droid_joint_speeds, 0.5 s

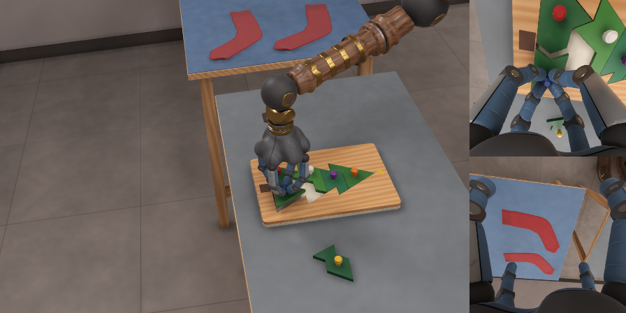R joints 60 61 -84 87 61 -94 -66, 709 -428 332, 0 0 -100, 0 100 0, 195, tips 0 -110 179, 109 0 179, 0 109 179, -109 0 179. L joints -26 32 93 82 -32 -82 31, 513 523 63, -1 -1 -100, 6 -100 1, 12, tips 0 15 178, 16 0 179, 0 -16 178, -15 0 179. Torso joints 647. Base. Camera -89 1566 1145, 45 -63 -63, -85 -53 -8

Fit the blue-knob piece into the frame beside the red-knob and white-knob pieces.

[0.00, 0.00, 0.00, 0.00, 0.00, 0.00, 0.00, 0.00, 0.000, 0.000, 0.000, 0.000, 0.000, 0.000, 0.000, 0.000, 0.000, 0.000, 0.000, 0.000, 0.01, 0.00, 0.00, -0.03, 0.00, 0.02, 0.00, 1.00, 0.000, 0.000, 0.000, 0.000, 0.000, 0.000, 0.000, 0.000, 0.000, 0.000, 0.000, 0.000, 0.000, 0.000, 0.000, 0.000]
